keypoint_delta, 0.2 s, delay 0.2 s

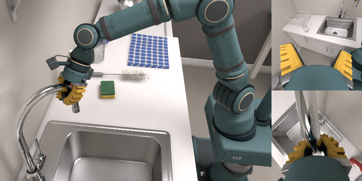R -165 525 518, -33 85 -42, -79 0 62, 0. L 609 395 354, -80 46 -39, -27 30 91, 87. Camera 1716, 5 68 74, 100 -8 0

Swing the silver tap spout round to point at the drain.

R536496471476500519487500518 L502500501498501504501498496
